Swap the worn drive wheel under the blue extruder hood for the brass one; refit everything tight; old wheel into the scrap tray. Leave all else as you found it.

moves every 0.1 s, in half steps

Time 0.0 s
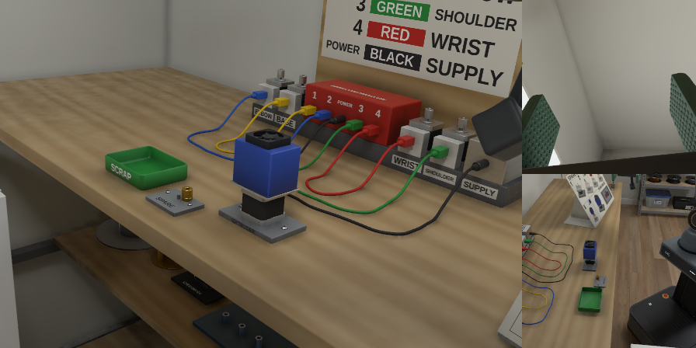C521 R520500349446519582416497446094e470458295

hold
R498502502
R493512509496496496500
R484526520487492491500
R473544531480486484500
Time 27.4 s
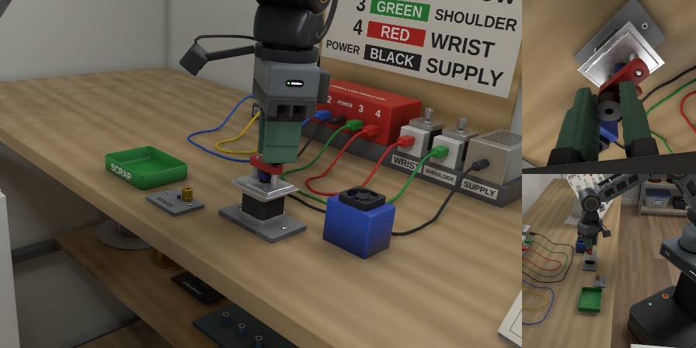C521 R509554407499600499473501596021e473475337

R500498500504402498510
R500498500502440498508
hold
hold
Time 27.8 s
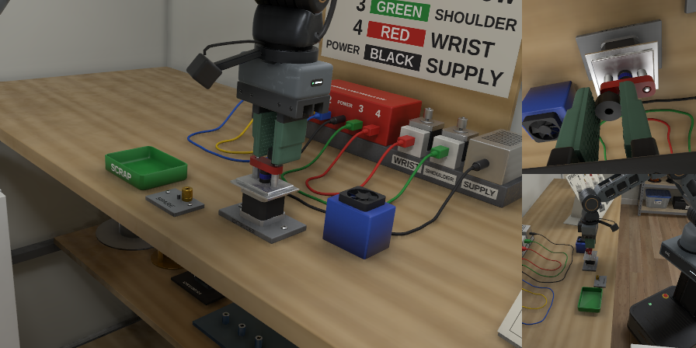C521 R509554407500600499432500573021e472475337

hold
hold
hold
hold
R500500500500544502500
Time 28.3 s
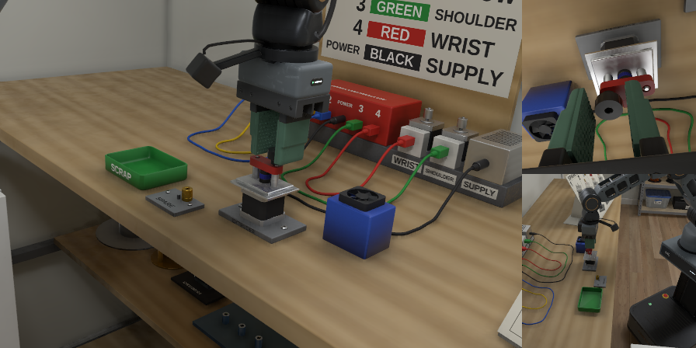C521 R509554407500600500432500573029e472475337

R500500500500588502500
R500500500500602502500
R500500500500602502500
R500500500498604502500
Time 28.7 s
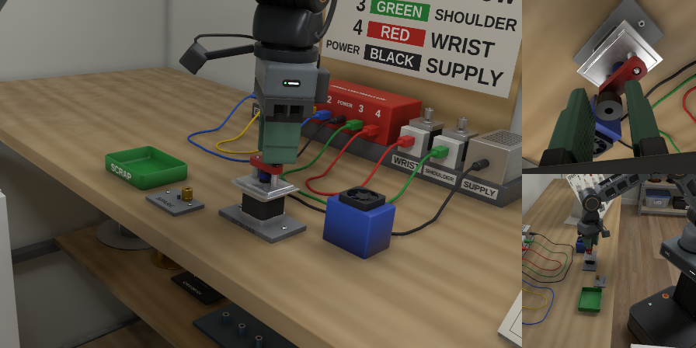C521 R509554407500600501498499600029e472475337

R500500500498602502500
R500500500498604502500
R500500500500604502500
R500500500500606502500
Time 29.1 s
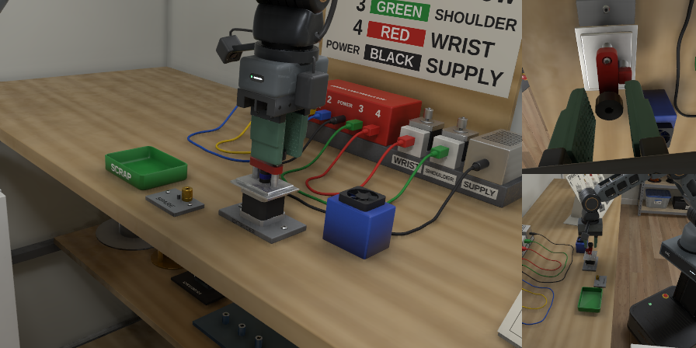C521 R509554407500600500570500571029e472475337

R500500500498604502500
R500500500498604502500
R500502500500602502500
R500500500500604502500
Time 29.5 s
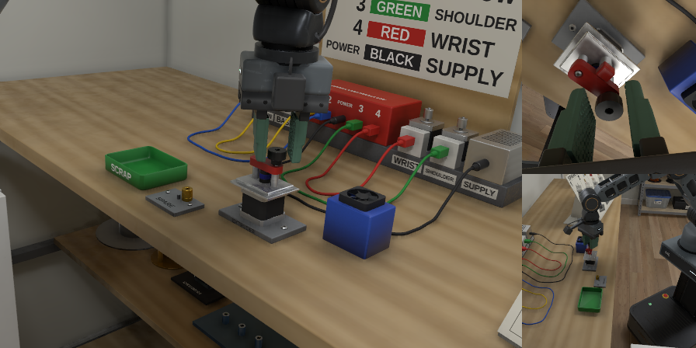C521 R509554407500600500600500500029e472475337

R500500500498604502500
R500500500498604502500
R500500500498604502500
R500500500500604502500
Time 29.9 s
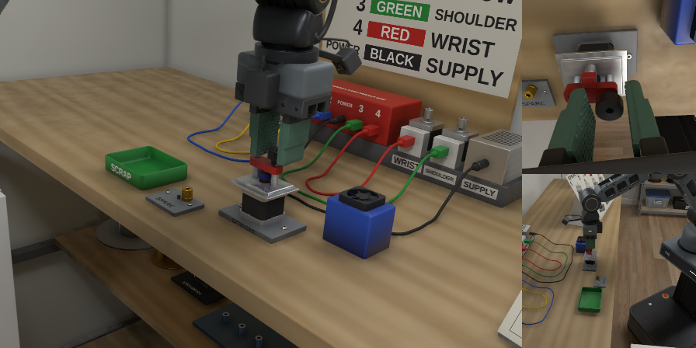C521 R509554407499600500570500428029e473475337

R500500500500604502500
R500500500500604502500
R500500500498604502500
R500500500498604502500
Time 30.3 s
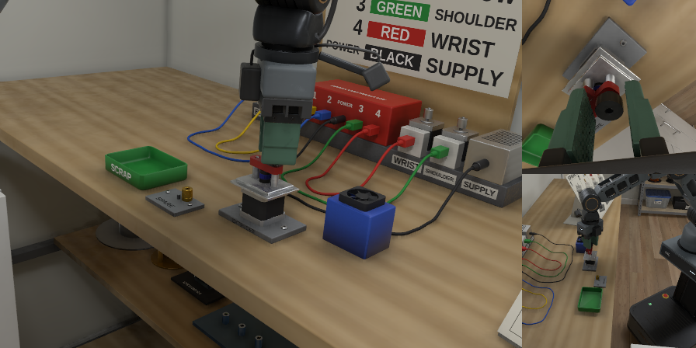C521 R509554407499600500498500400029e473475337

R500500500500604502500
R500500500500604500500
R500500500498604502500
R500500500498602502500
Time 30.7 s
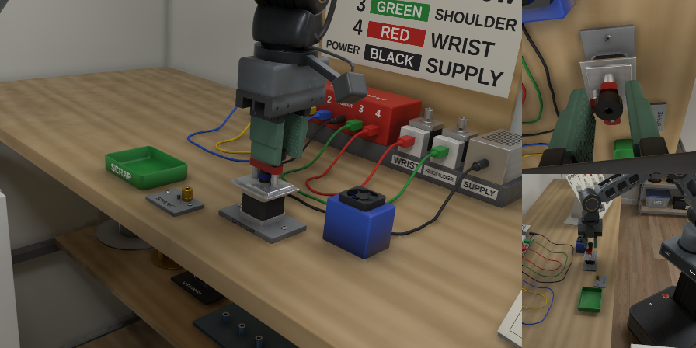C521 R509554407499600500427500432029e473475337

R502500500500602502500
R500500500500604502500
R500500500500598502471
R500500500500564500500
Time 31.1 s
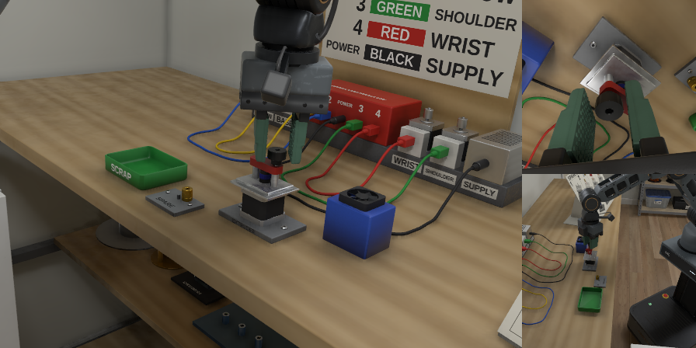C521 R510554407499600500400499503029e473475337

R500500500498528500500
R498500500498512500500
R500500500500502500500
R500500500502462500500
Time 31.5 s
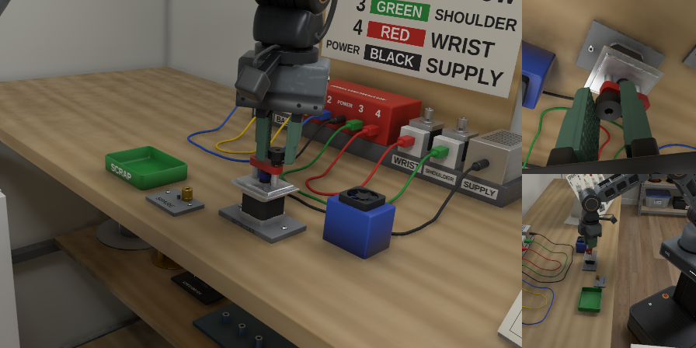C521 R510554407500600500401500512021e473475337

R500500500502420498500
R500500500500400498500
R500500500500398498500
R500500500502398498500
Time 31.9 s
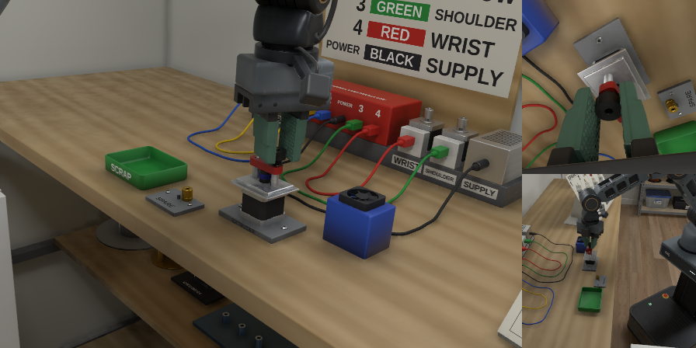C521 R509554407499600500414499449020e473475337

R500500500502398498500
R500500500502398498500
R500500500502398496500
R500500500502396496500
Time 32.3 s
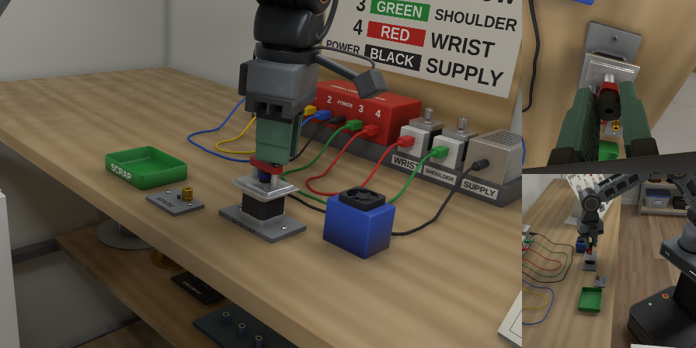C521 R509554407499600500475500403020e473475337

R500500500502396498500
R500500500502398498500
R500500500502398498500
R500500500502398498500
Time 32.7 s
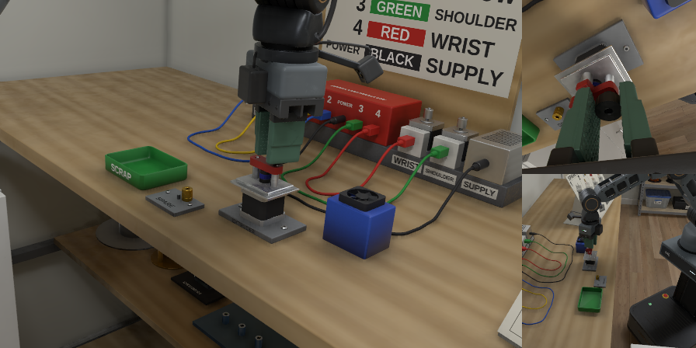C521 R509554407500600499551500414020e472475337

R500500500502396498500
R500500500502396498500
R500498500502398500500
R500498500500396500500
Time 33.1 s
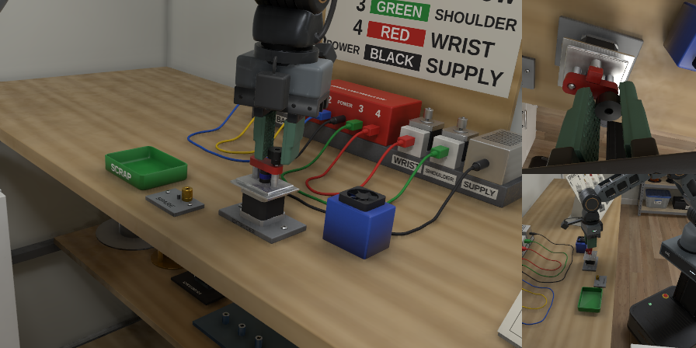C521 R510554407500600500597500475020e472475337

R500496500500396498500
R500494500502398498500
R500496500502406498500
R500498500500442498500
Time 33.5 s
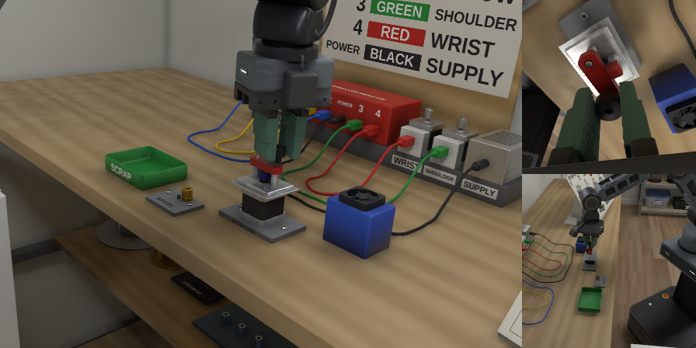C521 R509554407500600500587500549020e472474337

R500498500500478500500
hold
hold
R500494500500502500500
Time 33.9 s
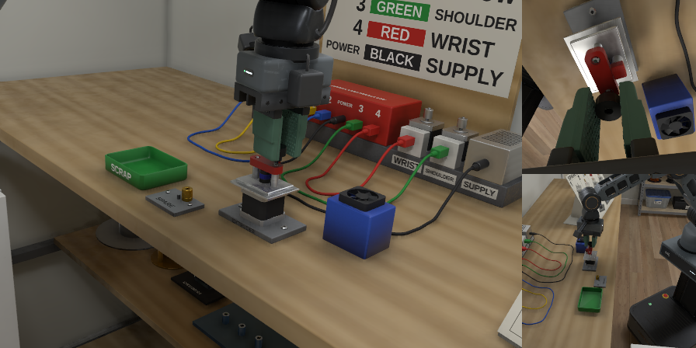C521 R509553407499600500582500557020e472474336

R498484502500506500500
R495468507500516500500
R487458513500530500500
R475460529500544500500
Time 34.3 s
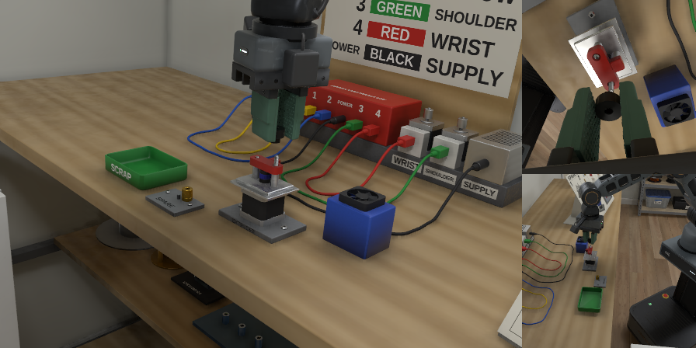C521 R508547408500600500589500546020e471473336

R462472544498554502500
R454496555498560502500
R452520557500564502500
R457542553500564502500
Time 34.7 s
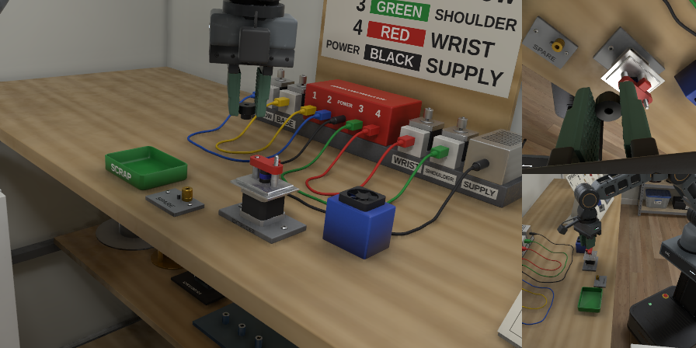C521 R499546420500600500600500503020e469478343

R464556544500562502500
R471570533500562502500
R478576524500562500500
R488578517500560500500
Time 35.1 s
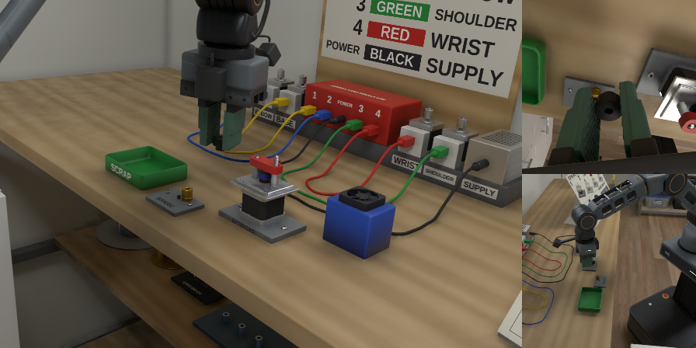C521 R492560427500600499590500457020e467486350

R493576511502556500500
R494562505502542500500
R496542502500526500500
R500524500500514502500
